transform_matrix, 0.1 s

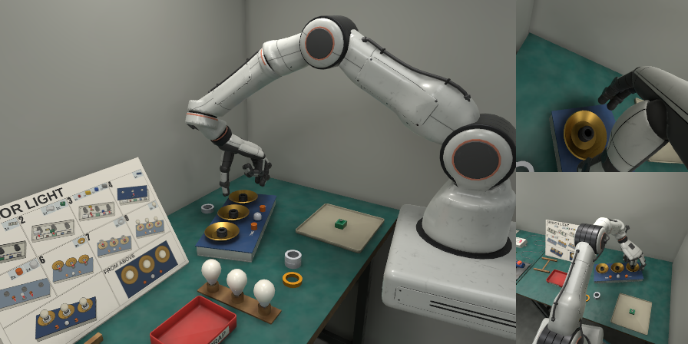R 669 -236 92, -1 -2 -100, -51 -86 2, 108, tips 21 2 177, 34 131 178, 9 131 178, -14 57 94, -31 55 85. Base. Camera 151 775 594, 39 -84 -37, -91 -41 -1
matrix: 0.861 -0.509 -0.011 0.669 -0.509 -0.861 -0.019 -0.236 0.000 0.022 -1.000 0.092; gripper: 0.108; thumb: 0.021 0.002 0.177; index: 0.034 0.131 0.178; middle: 0.009 0.131 0.178; ring: -0.014 0.057 0.094; little: -0.031 0.055 0.085
base: 0.000 0.000 0.000

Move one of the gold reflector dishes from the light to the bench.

matrix: 0.861 -0.508 -0.009 0.674 -0.509 -0.861 -0.019 -0.239 0.002 0.021 -1.000 0.078; thumb: 0.021 0.001 0.177; little: -0.030 0.056 0.084
